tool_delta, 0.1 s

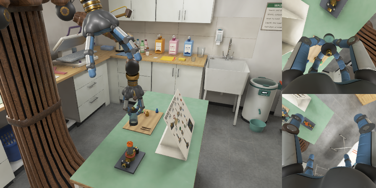R -101 200 679, 31 94 -15, -50 3 -87, 195, tips 0 -110 179, 109 0 179, 0 109 179, -109 0 179. L -51 620 1050, 0 100 0, -59 0 -81, 47, tips 0 32 178, 33 0 178, 1 -35 178, -34 0 178. Base. Camera 847, 0 43 90, 100 0 0

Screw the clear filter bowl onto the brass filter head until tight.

R500500500500500500500t500500500i500500500m500500500r500500500 L528544490500501488485t500487495i481500492m500520492r520501491 B500500500
